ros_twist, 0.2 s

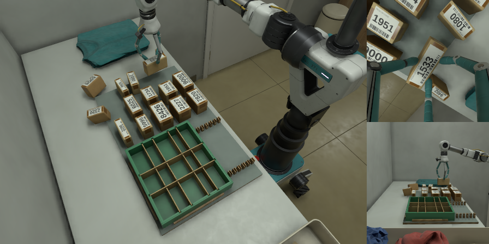R 444 -514 144, 0 0 -100, 11 -99 0, 46, tips 0 -27 201, 26 17 200, -26 17 200. Base. Camera 751 301 875, -28 -50 -82, -87 50 -1

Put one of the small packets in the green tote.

twist: {linear: {x: -0.001, y: 0.000, z: 0.010}, angular: {x: 0.00, y: 0.00, z: 0.00}}
gripper: {position: 0.032}
thumb: {thumb_x: 0.000, thumb_y: 0.000, thumb_z: 0.000}
index: {index_x: 0.000, index_y: 0.000, index_z: 0.000}
middle: {middle_x: 0.000, middle_y: 0.000, middle_z: 0.000}
cmd_vel: {linear: {x: 0.000, y: 0.000}, angular: {z: 0.00}}
